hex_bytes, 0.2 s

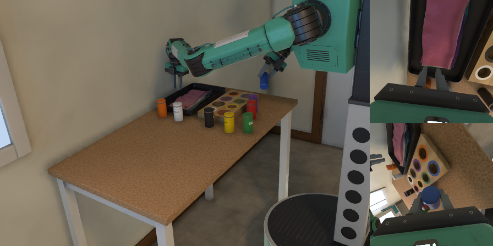R 339 650 1827, -63 73 -26, 69 68 23, 41. L -89 665 1828, -7 100 4, 81 8 -58, 22. Base. Camera 779, -3 43 90, 100 8 0

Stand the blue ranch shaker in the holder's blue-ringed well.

85D79283482C85265AAE8800800800800800800CC2800800800
